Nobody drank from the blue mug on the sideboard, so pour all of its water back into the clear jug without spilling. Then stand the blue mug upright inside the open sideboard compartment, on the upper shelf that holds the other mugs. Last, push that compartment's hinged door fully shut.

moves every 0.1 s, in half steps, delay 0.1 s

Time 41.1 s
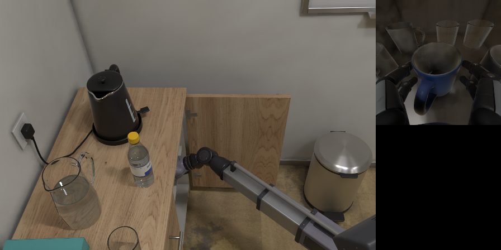C546 R446807477410544504504500600092t519446646i518554647m482554647r482446646e519780458

R506500500
R521498500501500502500
R541496498
R561496495501500502500
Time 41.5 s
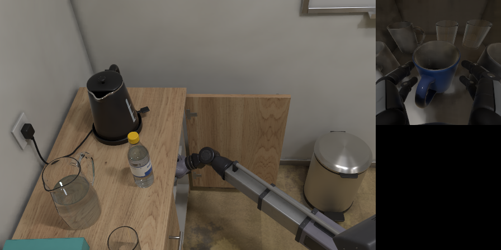C546 R449807477410543504504500600092t519446646i518554647m482554647r482446646e521780458

R576494495501500504500
R587492496499500504500
R591490497500500506500
R591486497500500508500
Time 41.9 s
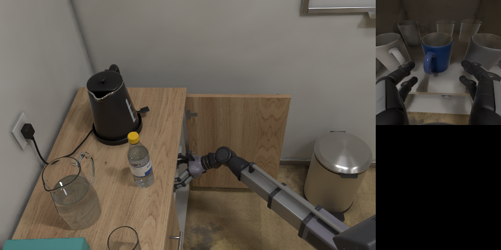C546 R466805477409541504504500600092t519446646i518554647m482554647r482446646e536780456

R589484497500500508500
R590480499501500510500
R579480498501498510500
R560484498500500508500
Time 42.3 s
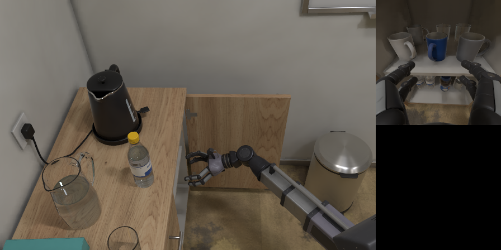C546 R485801477406534504504500600092t519446646i518554647m482554647r482446646e555780454

R534490500499500504500
hold
R503498501
R500500500500500500500
